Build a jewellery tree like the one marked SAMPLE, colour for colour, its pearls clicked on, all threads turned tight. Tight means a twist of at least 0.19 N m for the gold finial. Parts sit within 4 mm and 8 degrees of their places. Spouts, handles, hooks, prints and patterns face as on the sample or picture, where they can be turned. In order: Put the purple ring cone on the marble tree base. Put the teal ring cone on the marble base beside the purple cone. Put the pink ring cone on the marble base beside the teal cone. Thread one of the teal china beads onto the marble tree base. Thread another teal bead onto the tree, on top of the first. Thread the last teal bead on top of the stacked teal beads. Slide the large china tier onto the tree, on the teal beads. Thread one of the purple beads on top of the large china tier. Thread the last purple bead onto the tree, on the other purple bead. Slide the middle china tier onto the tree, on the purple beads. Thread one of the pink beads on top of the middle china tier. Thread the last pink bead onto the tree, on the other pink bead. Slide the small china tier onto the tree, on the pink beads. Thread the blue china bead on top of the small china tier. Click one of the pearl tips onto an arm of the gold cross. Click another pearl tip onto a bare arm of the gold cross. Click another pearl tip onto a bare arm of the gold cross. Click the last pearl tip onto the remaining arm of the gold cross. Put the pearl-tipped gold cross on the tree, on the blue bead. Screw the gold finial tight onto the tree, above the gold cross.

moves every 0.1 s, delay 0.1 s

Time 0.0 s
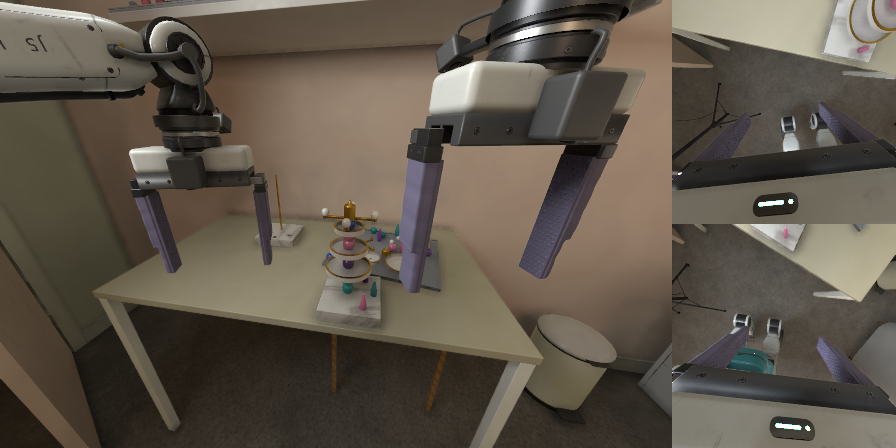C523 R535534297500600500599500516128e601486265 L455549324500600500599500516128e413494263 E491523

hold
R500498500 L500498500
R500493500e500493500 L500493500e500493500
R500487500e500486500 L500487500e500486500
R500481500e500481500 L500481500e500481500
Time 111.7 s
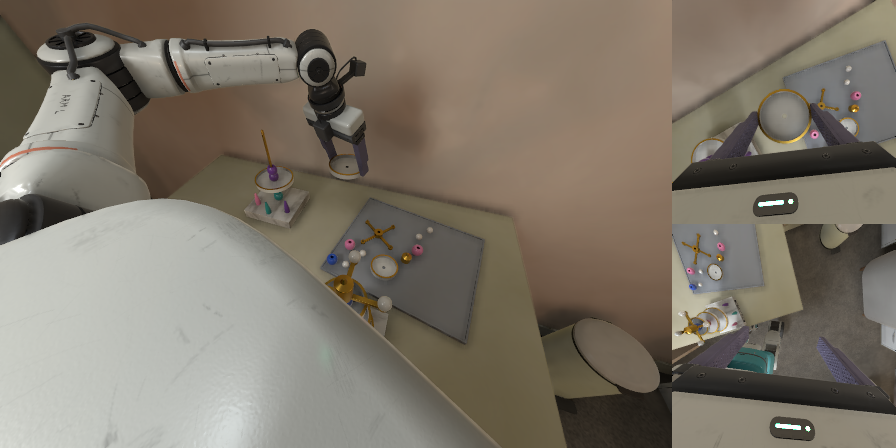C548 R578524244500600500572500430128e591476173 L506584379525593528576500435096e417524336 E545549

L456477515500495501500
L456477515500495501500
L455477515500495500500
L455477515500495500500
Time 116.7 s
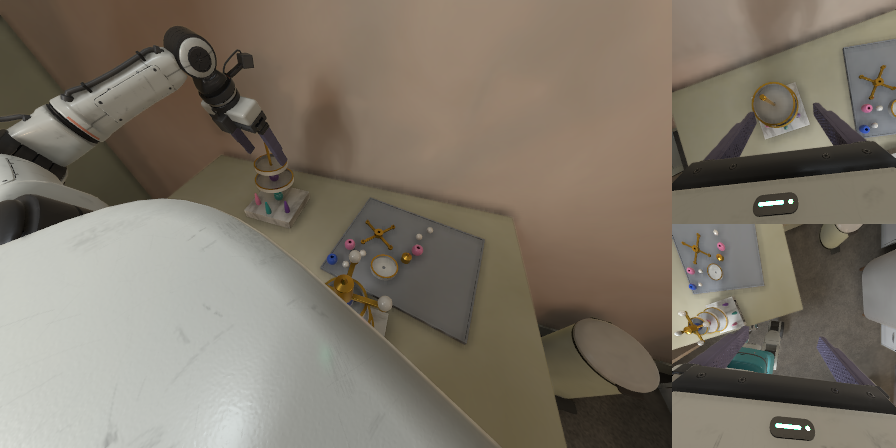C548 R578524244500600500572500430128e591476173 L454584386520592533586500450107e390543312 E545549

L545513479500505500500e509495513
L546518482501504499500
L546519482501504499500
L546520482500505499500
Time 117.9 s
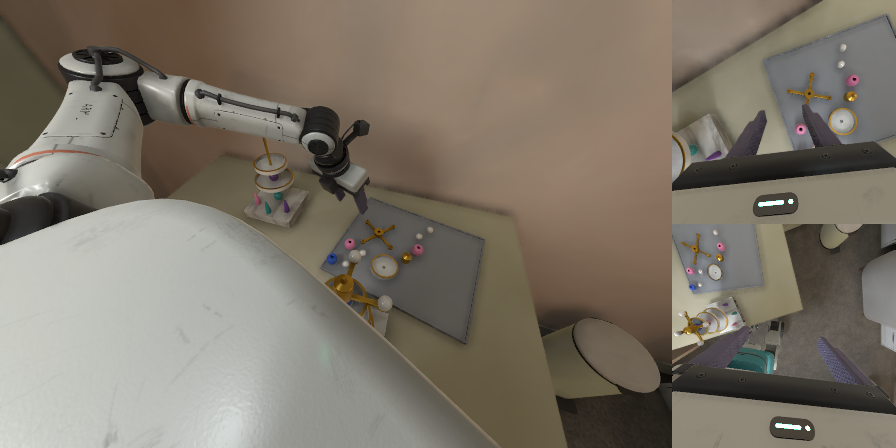C548 R578523244500600500572500430128e591476173 L514607362527591531575500434067e420528338 E545549

L545519483501504499500
L545519482500504498500
L545519482500505498500
L545519483501505499500
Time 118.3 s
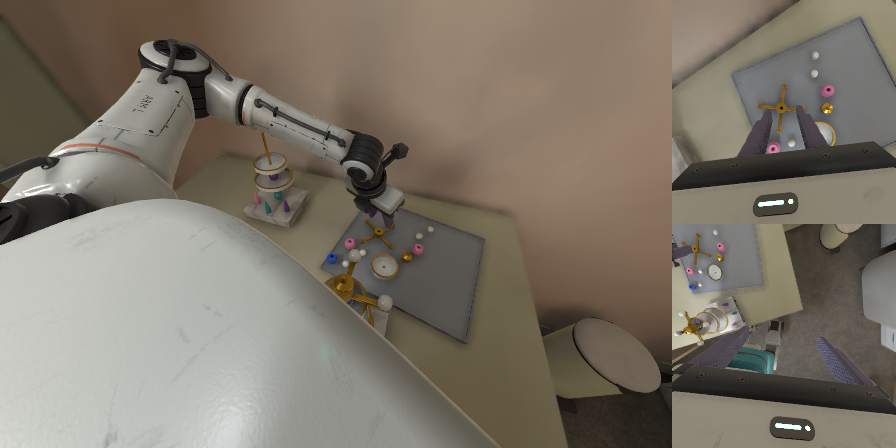C548 R578523244500600500572500430128e590476173 L534615354530591529570500429045e442527345 E545549

L545519484501504499500e550506501
L543518484500504499500
L538516485500504499500
L529512489500503499500
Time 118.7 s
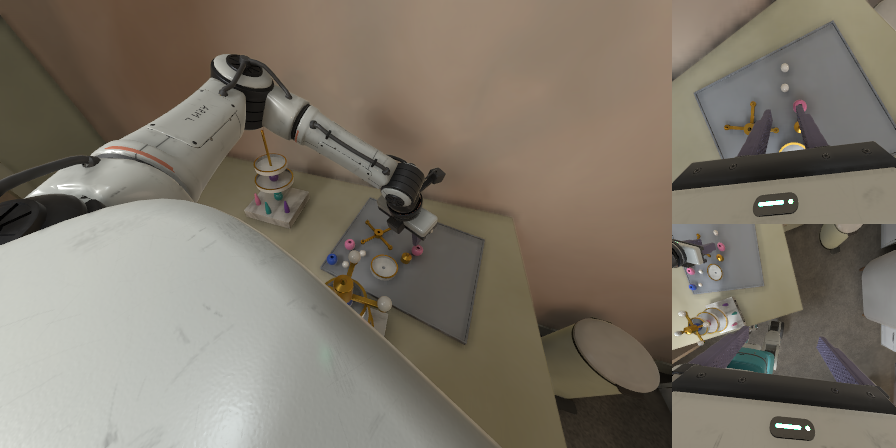C548 R578524244500600500572500430128e591476173 L553624347532590528566500425045e463531346 E545549

L519507493501502499500
L509503497
hold
L500500500
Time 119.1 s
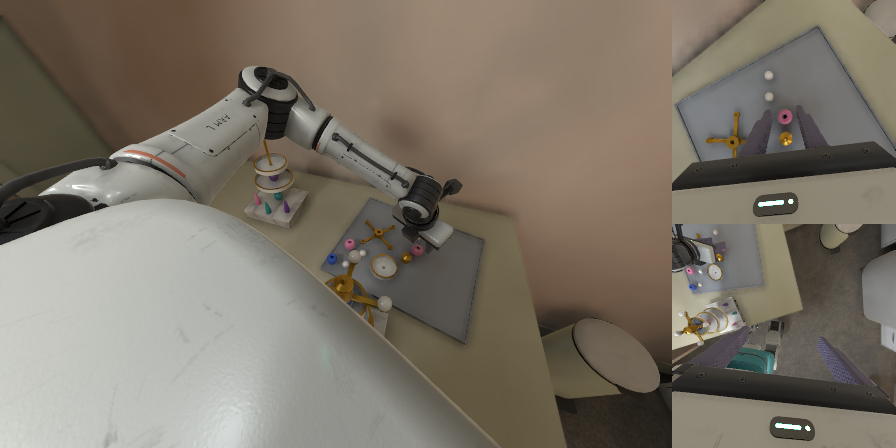C548 R578524244500600500572500430128e591476173 L560627345534590528564500423045e472535344 E545549

hold
L500501500
L500508500
L499515501
L499517501
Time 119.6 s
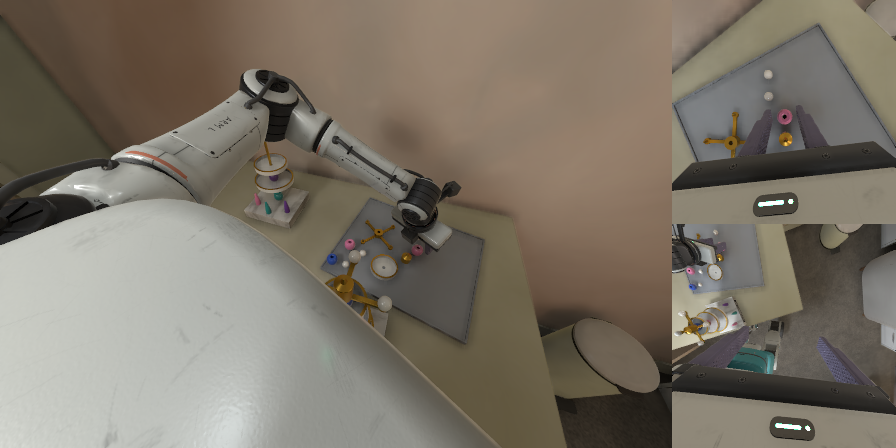C548 R578524244500600500572500430128e591476173 L560629344534590528564500423045e472536344 E545549

L500516500500500500479
L500510500
L500505500
Le501496500
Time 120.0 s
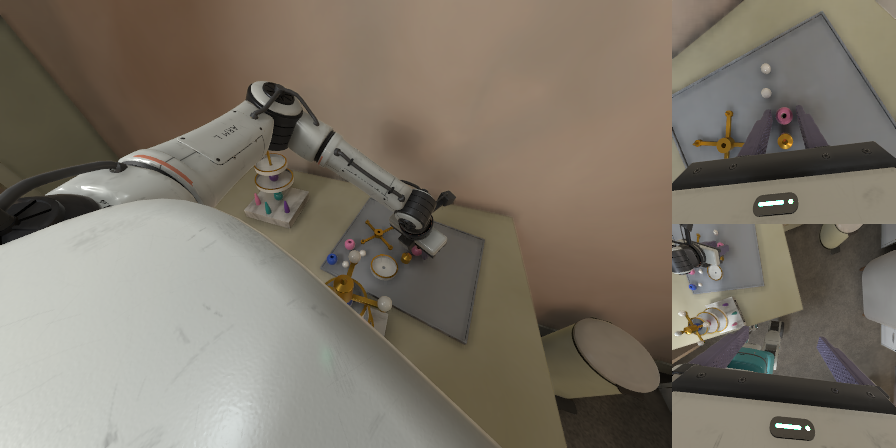C548 R578524244500600500572500430128e591476173 L560635345534590528564500423043e473539344 E545549

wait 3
L500500500500500500492
hold
hold
L499492500
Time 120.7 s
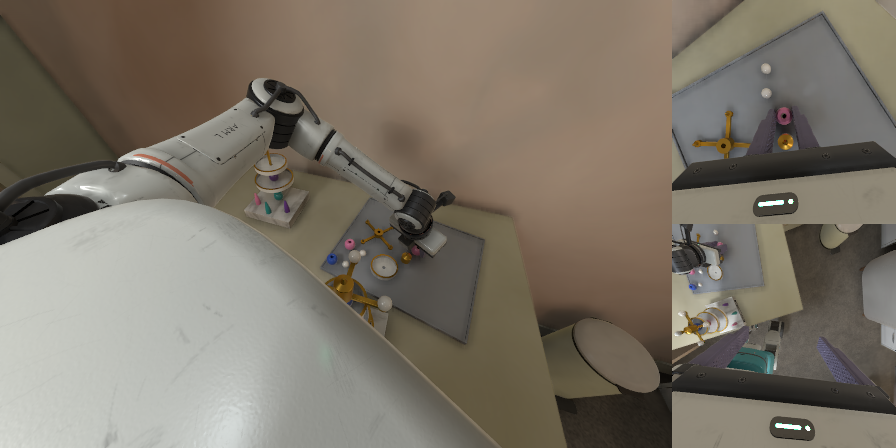C548 R578524244500600500572500430128e591476173 L560635345534590528564500423031e474539344 E545549

L496483501
L487475506500498500500
L476470513500497500500
L468469516499497500500
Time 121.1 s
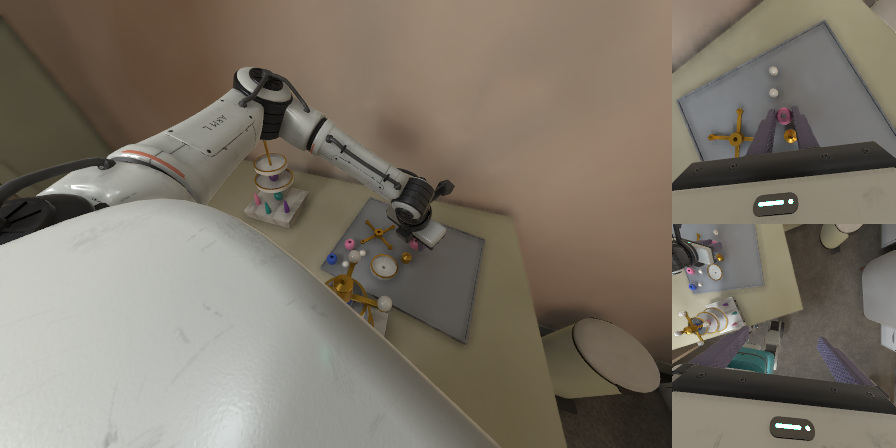C548 R578524244500600500572500430128e591476173 L556627346533590529565500424031e470535345 E545549

L463470518500496500500e458482503
L461472519500496500500e456483500
L460473520500496501500
L459473520500496501500
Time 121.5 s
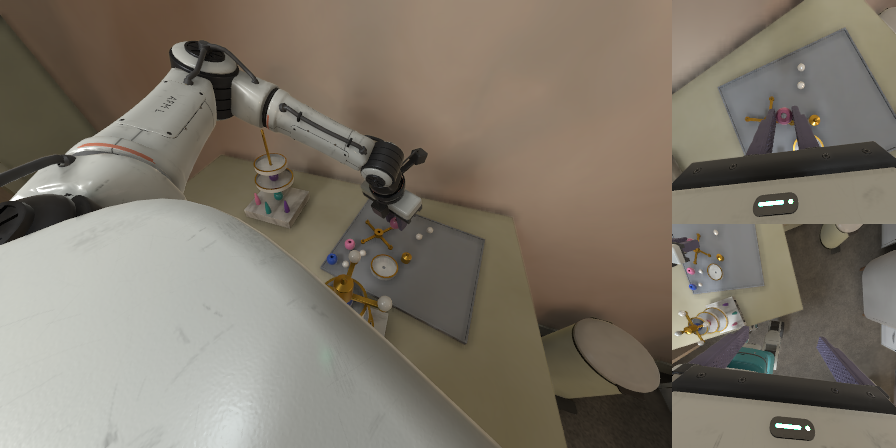C548 R578524244500600500572500430128e591476173 L540614354532590530569499428031e451528346 E545549

L459473520500496501500
L459474520500495501500
L460474520500495500500
L460473520500496500500
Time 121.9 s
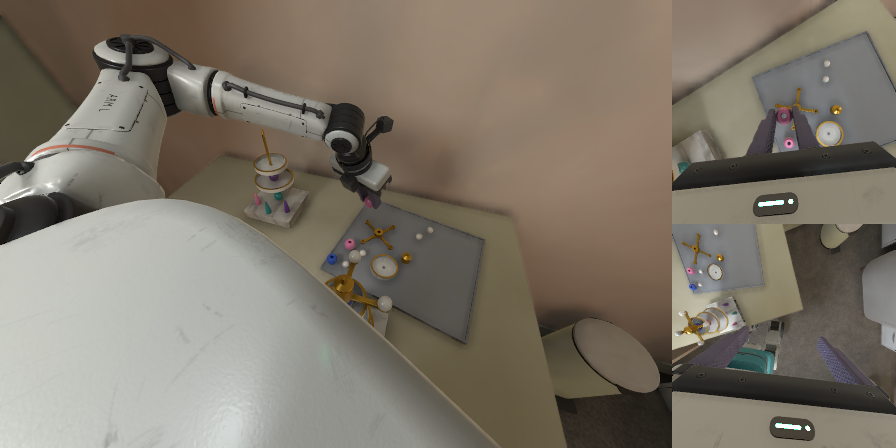C548 R578524244500600500572500430128e591476173 L519600364530590532574499433031e425526340 E545549

L460473520500496501500
L460474520500496501500
L460473520500496500500
L460473520500495500500
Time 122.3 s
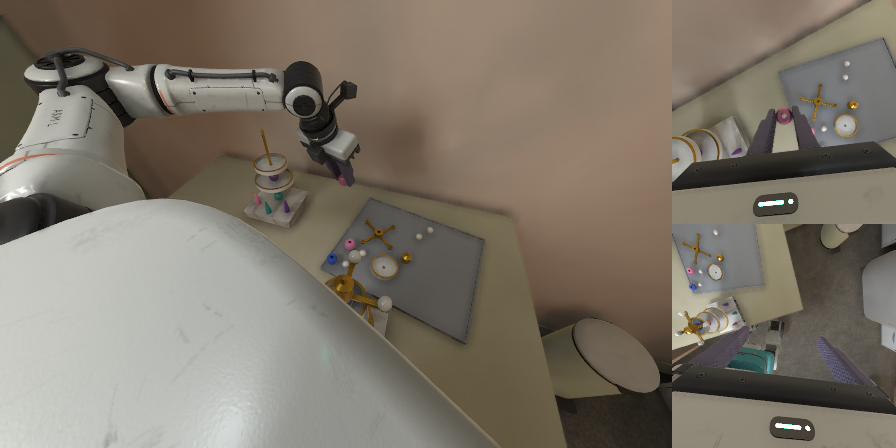C548 R578524244500600500572500430128e591476173 L504590372528590533577499437031e413529334 E545549

L460473520501495501500
L460474521501496501500
L460474520500496500500
L459474520500495500500
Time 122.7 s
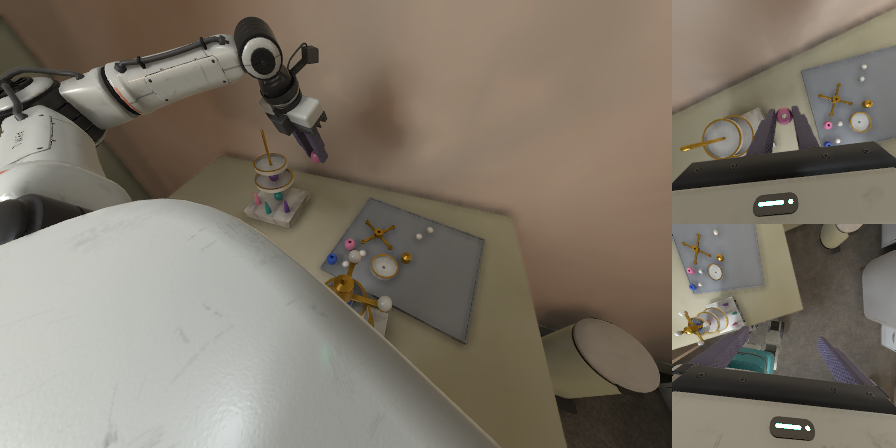C548 R578524244500600500572500430128e591476173 L484577381526590535582499442031e401534325 E545549

L459474521500495501500
L458477521500496501500
L457481521500496501500e495508493
L457487521501495500500e495509493
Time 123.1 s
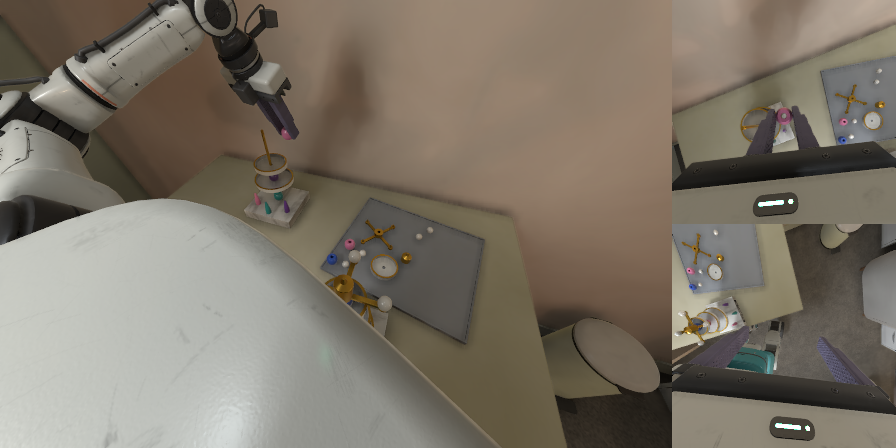C548 R578524244500600500572500430128e591476173 L467568389524590536585499447031e398536322 E545549

L461493520501496500500e495507494
L470498515500497501500e497505496
L480502510500498501500
L491501505
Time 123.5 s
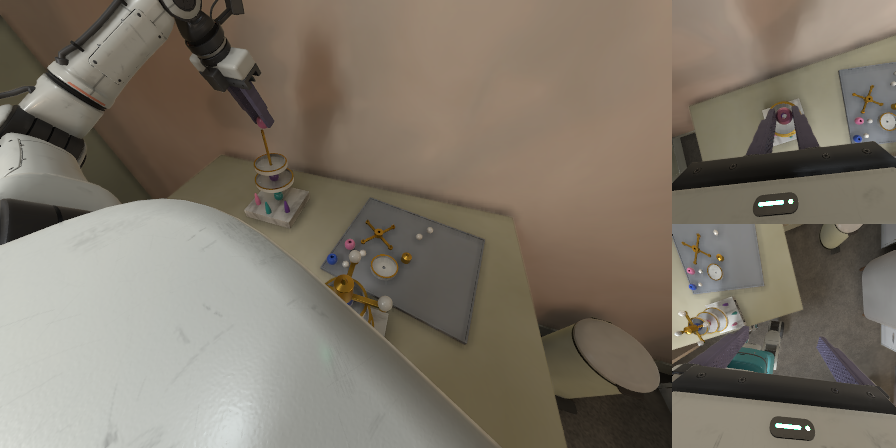C548 R578524244500600500572500430128e591476173 L452565396522590538587499451031e396539319 E545549

hold
hold
hold
L500500500
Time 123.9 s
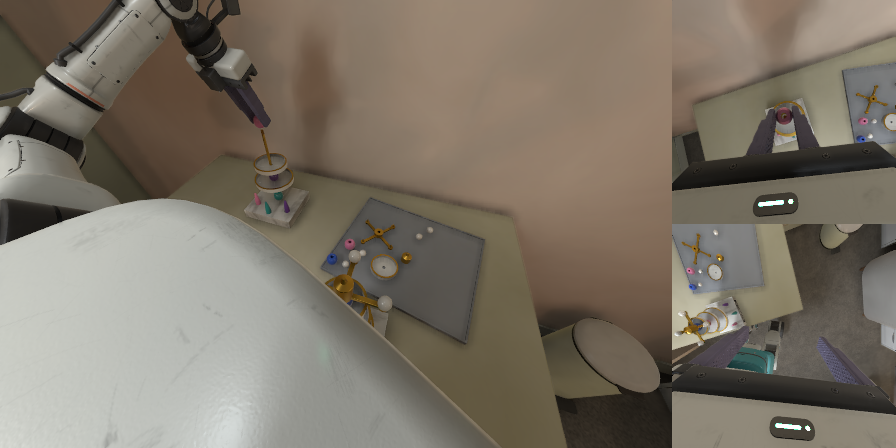C548 R578524244500600500572500430128e591476173 L451565397521590538588500452031e395540319 E545549

hold
L500503500
L501507499
L501512499
L500519500
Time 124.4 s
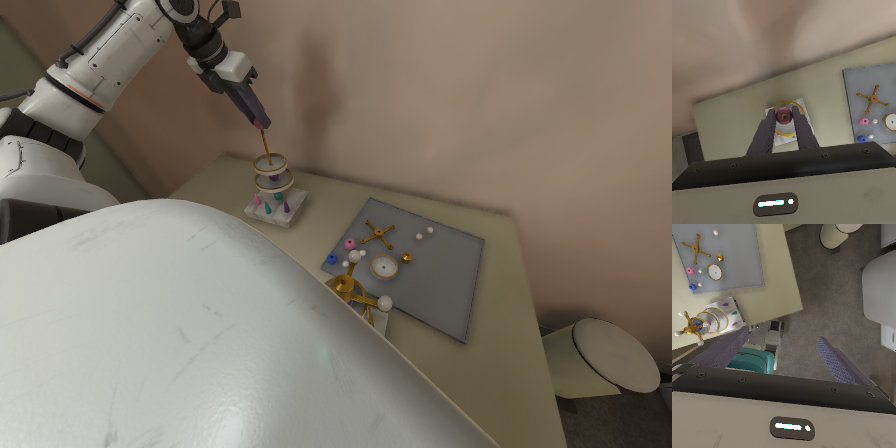C548 R578524244500600500572500430128e591476173 L451567397521590538588500452031e395540319 E545549

L500532500
L500542500
L500544500
L500540500e495509491
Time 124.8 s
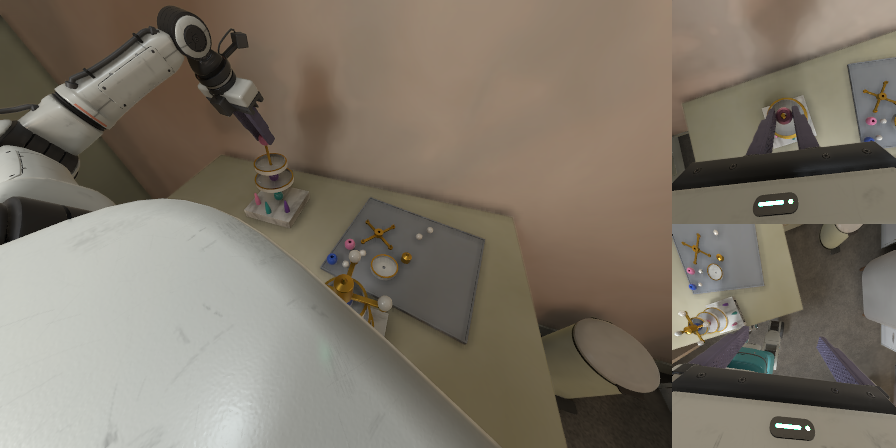C548 R578524244500600500572500430128e591476173 L451580397521590538588500452031e392543315 E545549

L500530500e497507494
L500519500500500500510
L500510500
L500504500
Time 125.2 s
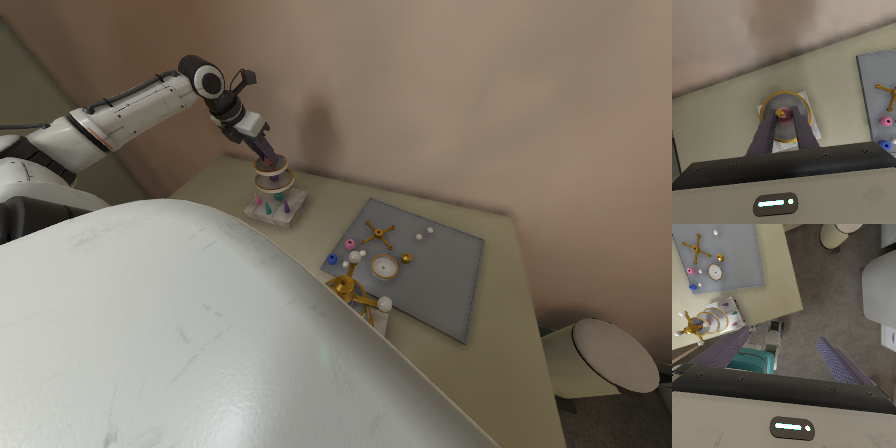C548 R578524244500600500572500430128e591476173 L451595397521590538588500452031e391545312 E545549

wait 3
L500500500
hold
hold
L497494495
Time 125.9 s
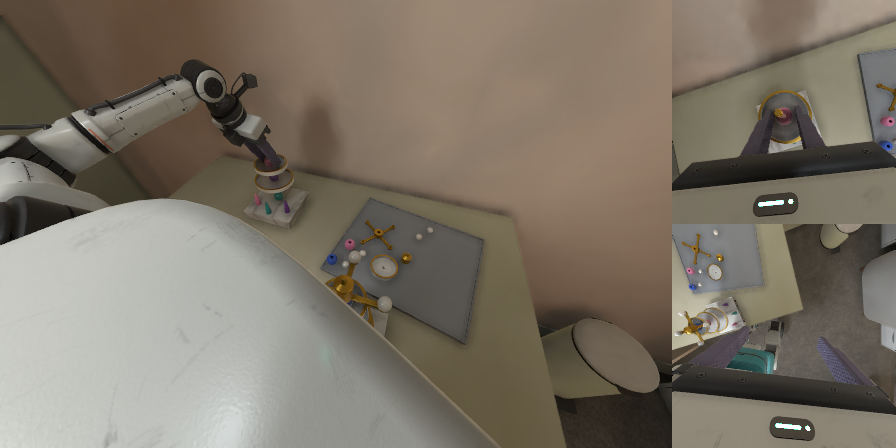C548 R578524244500600500572500430128e591476173 L451595397521590538588500452041e391545312 E545549

L496488489500501500500
L498482479500504500500
L505482470500507500500
L519493466500511500500
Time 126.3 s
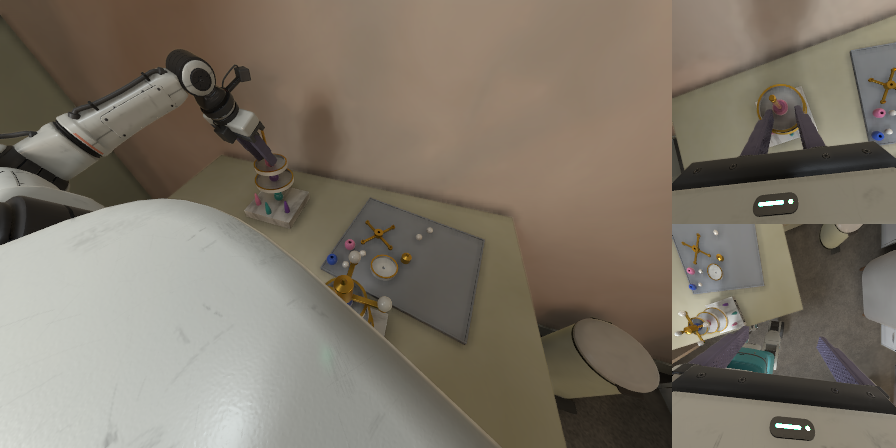C548 R578524244500600500572500430128e591476173 L450590390523590537586500448041e389547309 E545549

L533506466500514500505e499506496
L540515470499516500500
L542519474499516500500
L543522475500515500500
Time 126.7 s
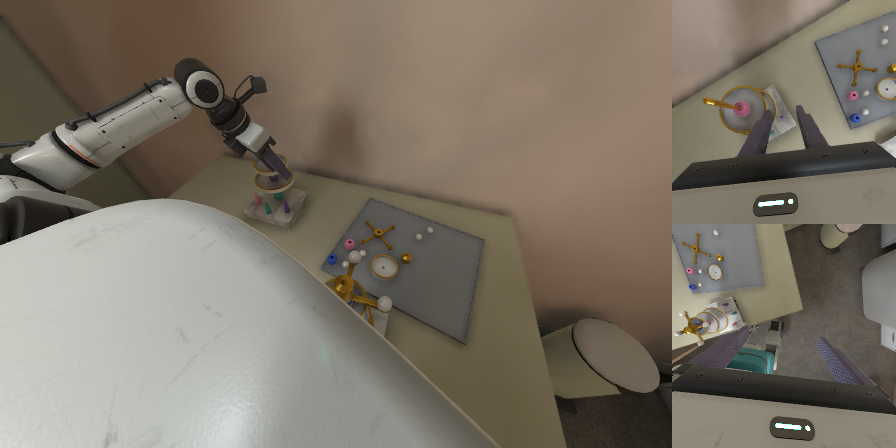C548 R578524244500600500572500430128e591476173 L465593376530590532573500431046e388549307 E545549

L543522475500515499500
L542521475499515499500e510491517
L541521476500515500500
L542521477500515499500
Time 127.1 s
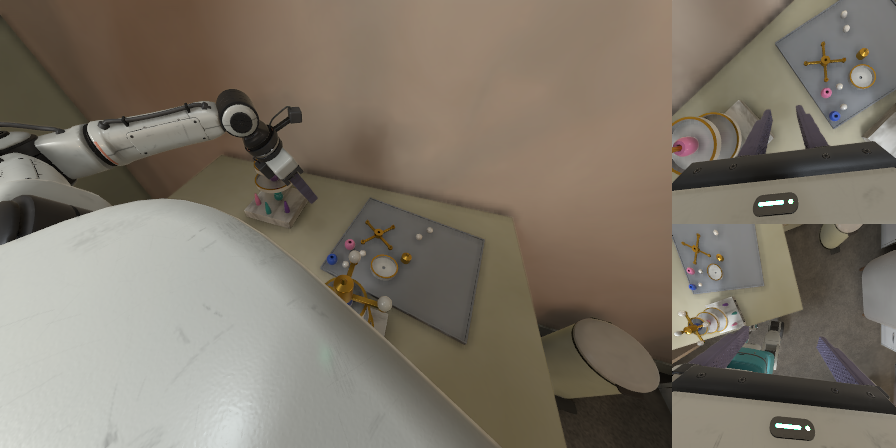C548 R578524244500600500572500430128e591476173 L483602365536590524555500417046e392544314 E545549

L541524476500515499500
L539526477500515500500
L537529478500515500500
Re500500501 L532532480499515499500e530493525
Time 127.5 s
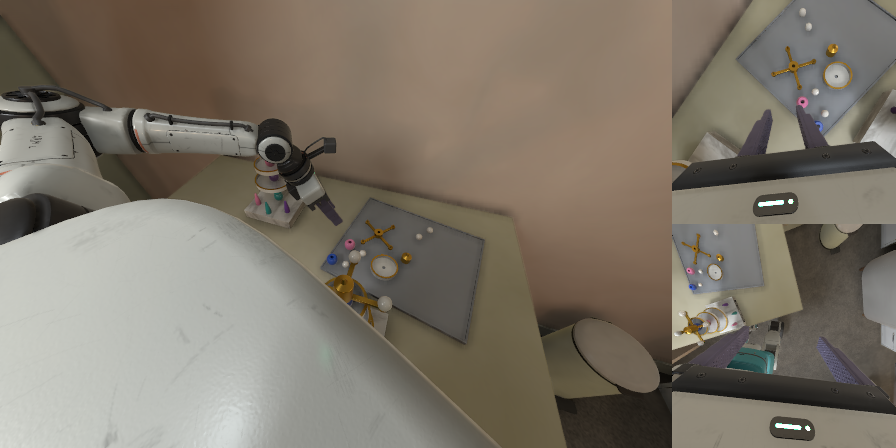C548 R578524244500600500572500430128e591476173 L503615354541590514532501405046e405534329 E545549

L526532483499513499500e528500521
L517526489500510499500e521502515
L510518495501507499500e513501509
L504510497500503500500e506501505
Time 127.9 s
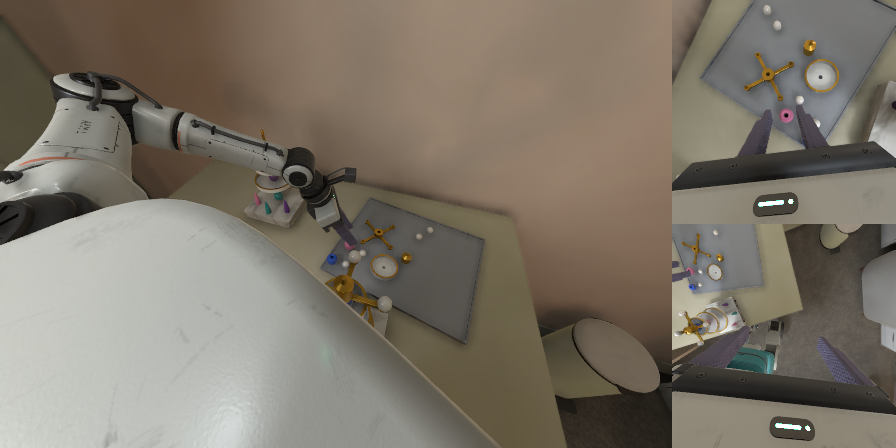C548 R578524244500600500572500430128e591476173 L511625349543590508518500402046e413534335 E545549

Le501501502
L500499501
hold
L500501501
L500508501
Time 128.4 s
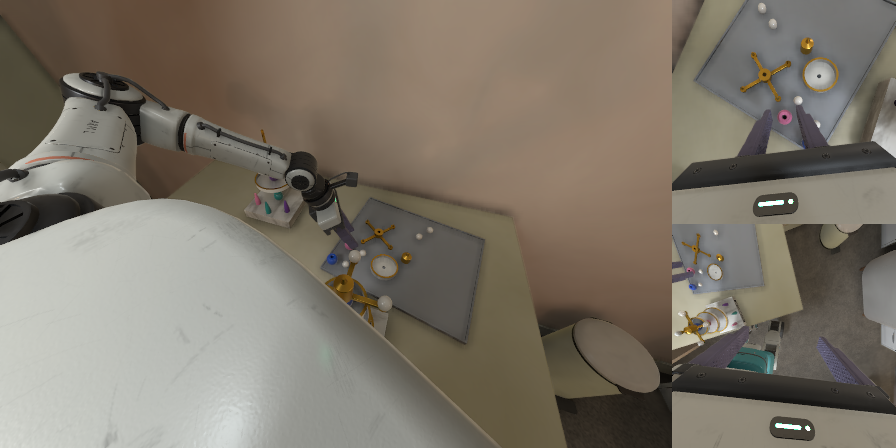C548 R578524244500600500572500430128e591476173 L512627348543590507516500401046e415534336 E545549

L499515500
L499517500e504507501
L500515500500500500479e503508501
L500510500e502505501
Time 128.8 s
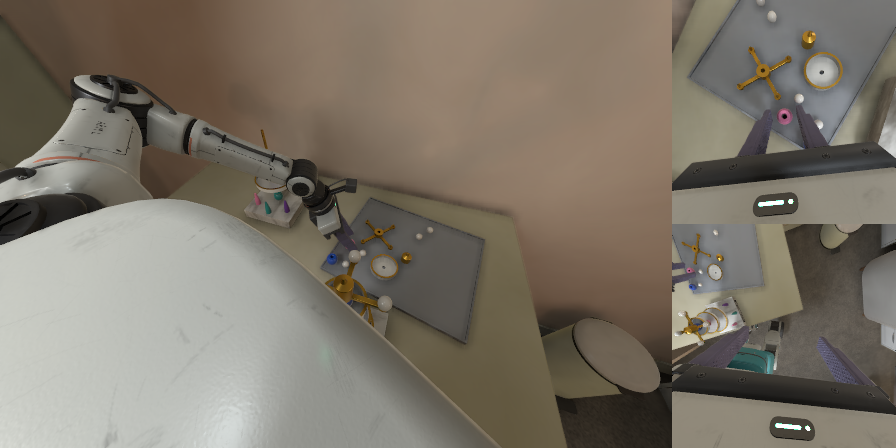C548 R578523244500600500572500430128e591476173 L512632349543590507516500401046e417536337 E545549

L500505500e502501501
hold
hold
hold
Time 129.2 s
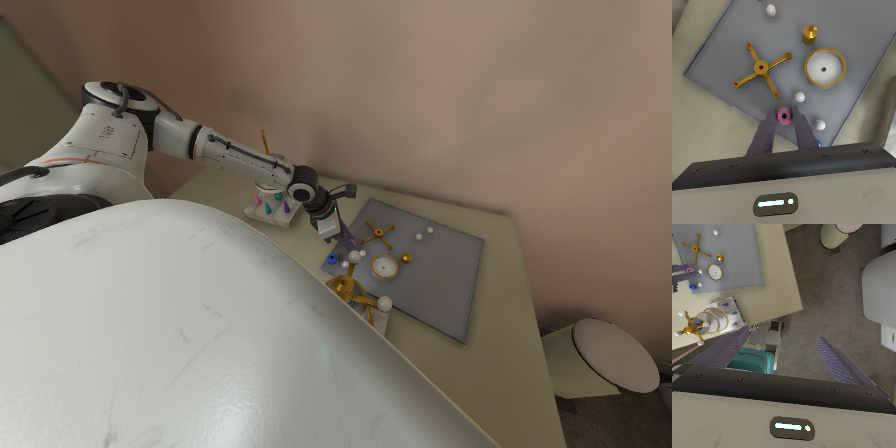C548 R578524244500600500572500430128e591476173 L512635349543590507516500401031e418537337 E545549

L500501500500500500492
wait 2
L499494500
L498485502500499500500
L492473507500496500500
L484464513500493500500
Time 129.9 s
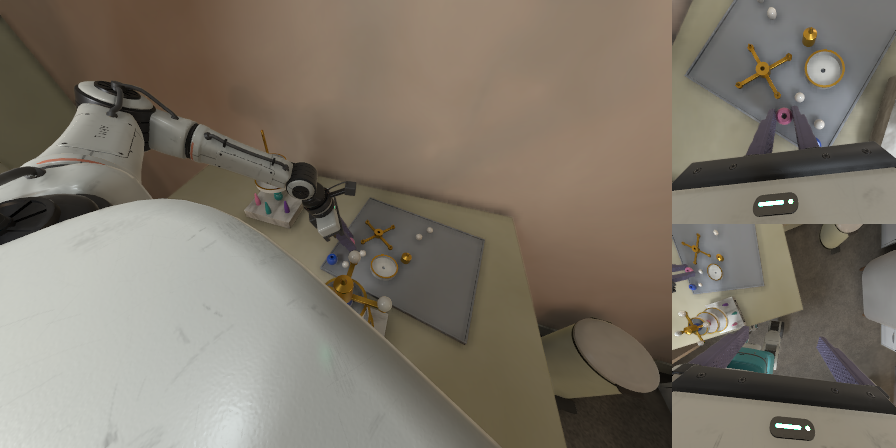C548 R578524244500600500572500430128e591476173 L511632349543590507517500401030e416537336 E545549

L478461517500491500500
L475462520500490500500
L473463522500489500500
L472463523500489500500
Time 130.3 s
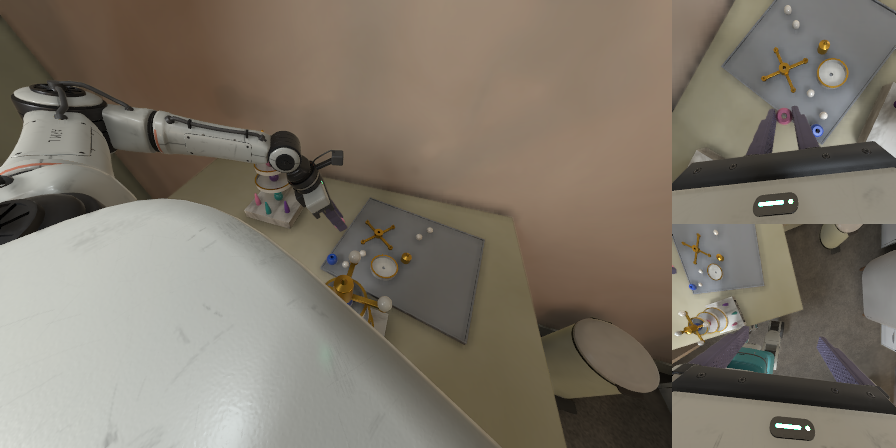C548 R578524244500600500572500430128e591476173 L502616356542590513529500404030e404535328 E545549

L471463523500489500500
L471463524500488500500
L472463524500488500500e490507487
L472464523500488501500
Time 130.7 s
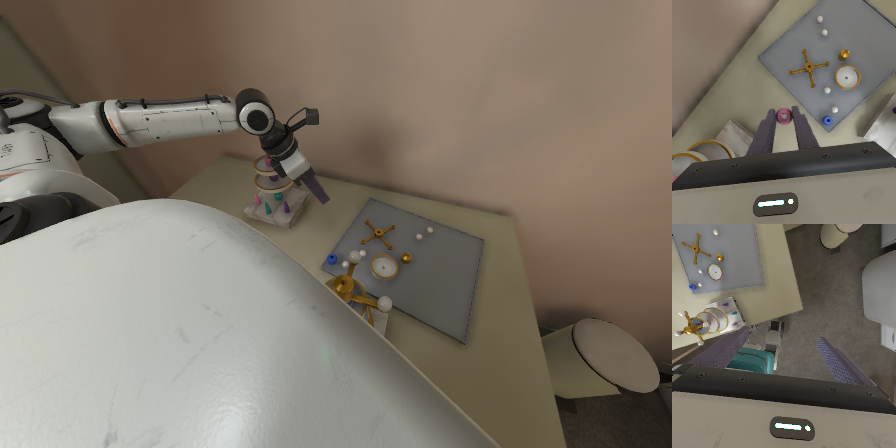C548 R578524244500600500572500430128e591476173 L489599366539590520545500411030e395537319 E545549

L472464523500489501500
L471463524500489500500
L471463524500488500500
L471465524500488500500
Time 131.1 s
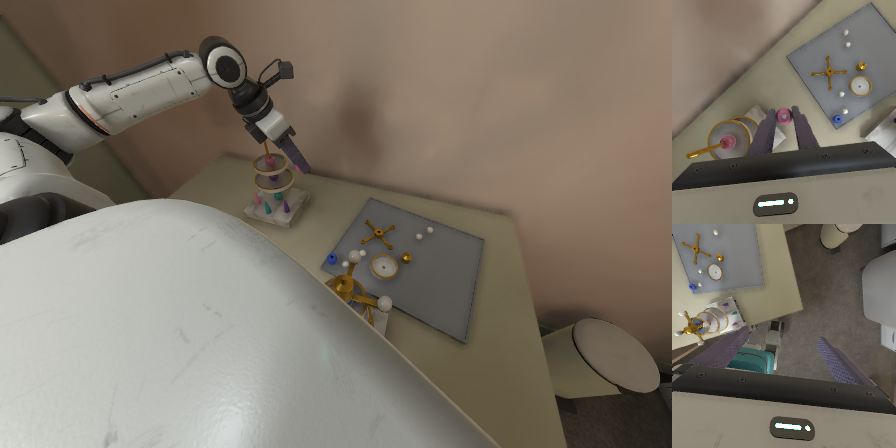C548 R578524244500600500572500430128e591476173 L477583376535590526560499420030e393538316 E545549

L470467525501488500500
L467471527501488501500
L466479528500488501500
L467487527500489500500
